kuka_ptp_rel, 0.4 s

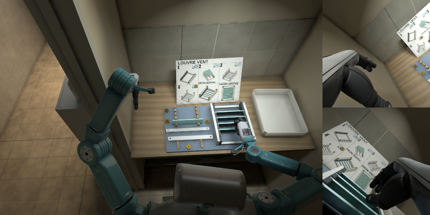R joints 64 75 -77 130 -14 -57 96, 556 -311 127, 65 -3 -76, 76 -3 65, 14, tips 15 32 124, 21 62 126, 4 61 125. L joints 137 28 -62 69 79 -115 39, 516 208 530, 0 0 -100, -100 0 0, 96, tips 15 12 123, 21 -106 124, 4 -106 125. Torso joints 232. Base. Camera -37 119 1216, 57 -1 -82, -7 -100 -4

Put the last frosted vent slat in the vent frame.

R: PTP_REL {A1 1.03, A2 0.54, A3 1.04, A4 0.92, A5 2.50, A6 -0.16, A7 -1.64}
R: GRIP(14.8)
